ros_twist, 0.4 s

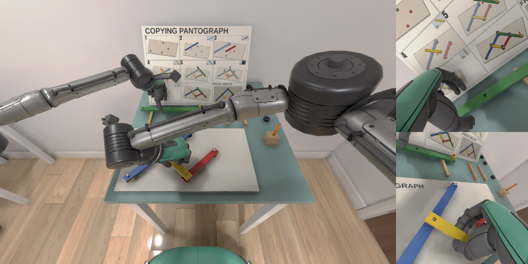R 399 74 49, 0 2 -100, 71 -71 -1, 15, tips 15 30 124, 24 60 125, 6 60 125, -10 40 62, -19 36 59. L 657 146 56, 0 0 -100, -100 4 0, 50, tips 14 -14 125, 23 -80 126, 6 -79 126, -10 -40 66, -21 -39 59. Base. Head 0 40. Camera 156 0 472, 64 0 -77, 0 -100 0

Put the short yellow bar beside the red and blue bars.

right_twist: {linear: {x: 0.002, y: 0.004, z: -0.005}, angular: {x: 0.00, y: 0.00, z: 0.00}}
right_gripper: {position: 0.000}
right_thumb: {thumb_x: 0.000, thumb_y: 0.000, thumb_z: 0.000}
right_index: {index_x: 0.000, index_y: 0.000, index_z: 0.000}
right_middle: {middle_x: 0.000, middle_y: 0.000, middle_z: 0.000}
right_ring: {ring_x: 0.000, ring_y: 0.000, ring_z: 0.000}
right_little: {little_x: 0.000, little_y: 0.000, little_z: 0.000}
left_twist: {linear: {x: 0.000, y: 0.000, z: 0.000}, angular: {x: 0.00, y: 0.00, z: 0.00}}
left_gripper: {position: 0.050}
left_thumb: {thumb_x: 0.000, thumb_y: 0.000, thumb_z: 0.000}
left_index: {index_x: 0.000, index_y: 0.000, index_z: 0.000}
left_middle: {middle_x: 0.000, middle_y: 0.000, middle_z: 0.000}
left_ring: {ring_x: 0.000, ring_y: 0.000, ring_z: 0.000}
left_little: {little_x: 0.000, little_y: 0.000, little_z: 0.000}
cmd_vel: {linear: {x: 0.000, y: 0.000}, angular: {z: 0.000}}
head: {pan: 0.00, tilt: 0.00}
